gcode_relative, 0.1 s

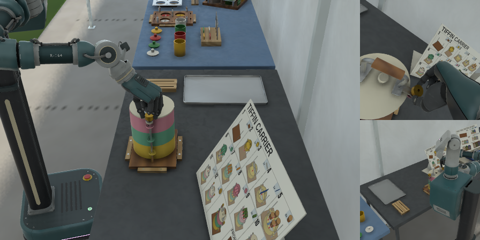R 384 -535 199, 0 0 -100, 91 -40 0, 12, tips 14 27 125, 15 63 125, 6 45 69, -10 42 61, -21 41 56. Base. Camera 250 -1507 867, 18 80 -58, 97 -23 -1

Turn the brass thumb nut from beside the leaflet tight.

G91 G1 X0.0 Y0.0 Z0.0 A0.0 B0.0 C0.0 S16.0
M100 (thumb) -0.4 -2.4 0.4
M100 (index) -0.2 2.3 0.0
